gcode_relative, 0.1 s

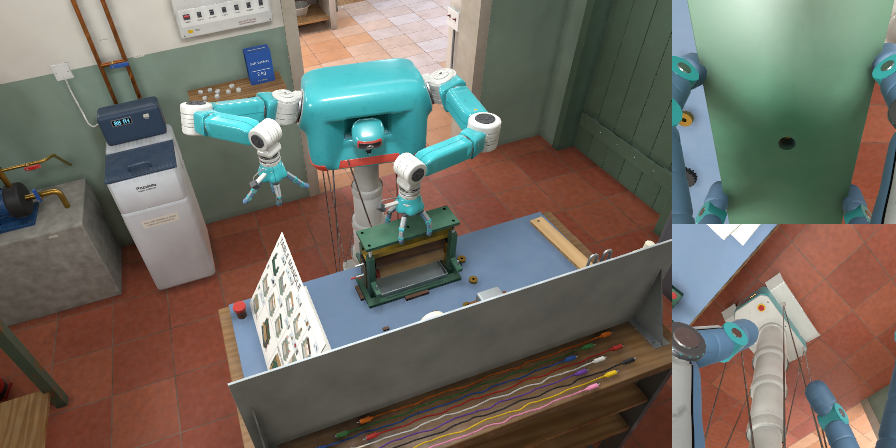R 402 -323 354, -1 -2 -100, -98 -20 1, 45, tips 0 -29 123, 93 0 112, 0 29 123, -93 0 111. L 500 54 248, 1 0 -100, -54 -84 0, 116, tips 0 68 124, 61 0 124, 0 -62 124, -65 0 124. Base. Camera 1588 -205 1292, -74 3 -67, 12 99 -8

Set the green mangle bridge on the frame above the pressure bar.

T1 G91 G1 X0.0 Y0.0 Z0.0 A0.0 B0.0 C0.0 S45.2
T2 G91 G1 X0.2 Y0.1 Z-2.1 A0.0 B0.0 C0.0 S101.0
T2 M100 (thumb) 0.0 1.1 0.0
